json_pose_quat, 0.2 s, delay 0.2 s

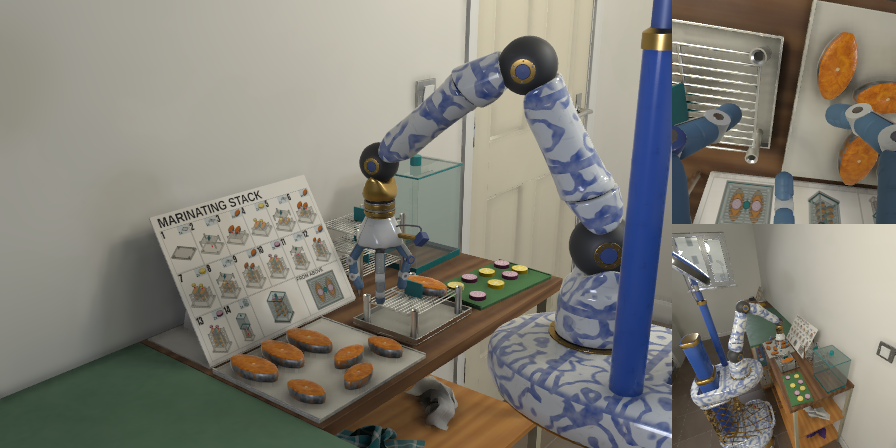R 440 140 109, 0 -1 -100, 37 93 -1, 78, tips 0 -48 147, 41 23 147, -40 23 146. Base. Camera -463 1278 704, 63 -71 -30, -75 -66 -1
{"arm": {"position": [0.440, 0.140, 0.109], "rotation": [0.001, -0.187, -0.982, 0.006], "gripper": 0.078, "thumb": [0.000, -0.048, 0.147], "index": [0.041, 0.023, 0.147], "middle": [-0.040, 0.023, 0.146]}, "base": [0.000, 0.000, 0.000]}

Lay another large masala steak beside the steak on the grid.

{"arm": {"position": [0.467, 0.239, 0.095], "rotation": [0.002, -0.298, -0.955, 0.001], "gripper": 0.079, "index": [0.041, 0.024, 0.147], "middle": [-0.041, 0.023, 0.146]}}
